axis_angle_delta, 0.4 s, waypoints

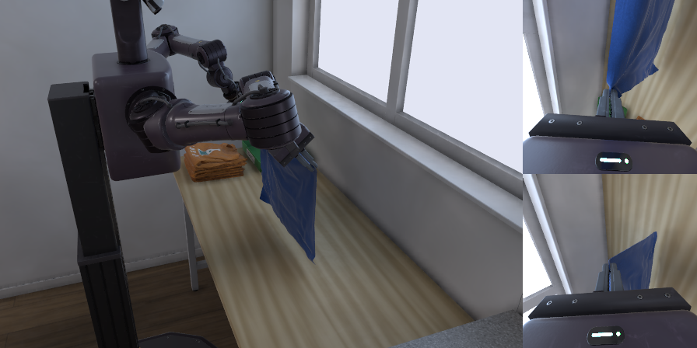R 467 -174 361, 64 2 -77, -76 -2 -64, 2. L 456 217 362, 64 2 -77, -77 -3 -64, 2. Base. Camera -16 -1163 892, 29 84 -45, 94 -33 -1

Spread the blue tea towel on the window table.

right position: 0.3 0.0 -0.1; gripper: 0.1
left position: 0.3 0.0 -0.1; gripper: 0.1
base: -1.2 0.0 0.2
